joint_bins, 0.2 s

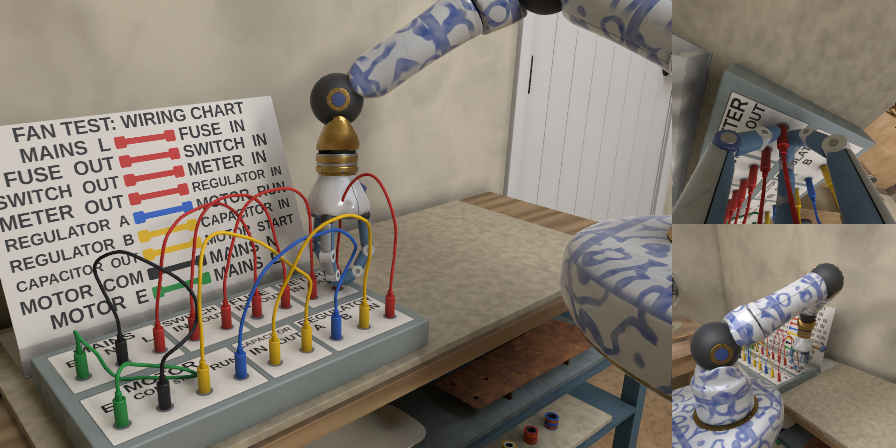R joints 14 68 55 91 -51 56 -125, 500 211 71, -15 11 -98, -99 0 15, 5, tips 0 -13 144, 5 8 142, -6 8 143. Torso joints 590. Base. Camera -167 764 461, 73 -60 -34, -64 -77 0

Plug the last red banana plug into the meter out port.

128 127 129 128 129 129 128 24 128 125 130 130 130 131 126 130 130 128 128 128 128
